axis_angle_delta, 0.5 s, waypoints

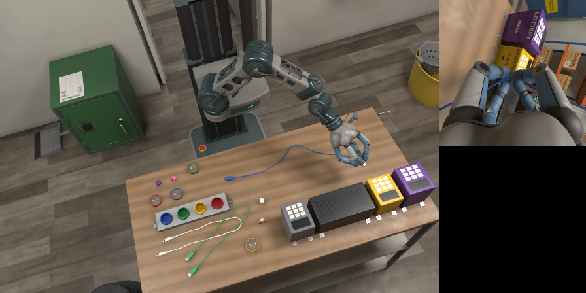R 599 387 925, 68 39 -62, 73 -39 56, 17, tips 0 -22 156, 14 0 153, 0 14 153, -22 0 156. Base. Camera 1169 -155 2186, -53 4 -84, 26 96 -12

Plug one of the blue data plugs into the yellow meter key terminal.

position: 6.1 -0.2 0.0; rotation: -0.02 0.05 1.00 15.2; gripper: 0.2; thumb: 0.0 0.5 -0.2; index: 0.0 0.0 0.0; middle: 0.0 0.0 0.0; ring: 0.8 -0.1 -0.4
base: 0.0 0.0 0.0
